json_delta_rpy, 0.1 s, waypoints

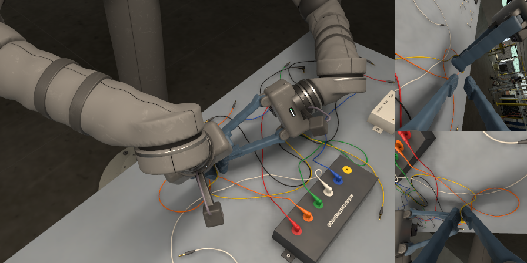R 576 6 62, -33 40 -86, 0 -91 -42, 4. L 539 36 63, 0 -91 -42, -53 -35 77, 14. Camera 923 -160 594, -62 23 -75, 36 93 0

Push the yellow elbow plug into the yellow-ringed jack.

{"right": {"position": {"x": -0.5, "y": -1.4, "z": 2.3}, "rotation": {"roll": -0.3, "pitch": -5.2, "yaw": -2.0}, "grip": 0.00}, "left": {"position": {"x": -1.6, "y": -1.6, "z": 3.1}, "rotation": {"roll": 0.8, "pitch": 7.2, "yaw": 3.5}}}
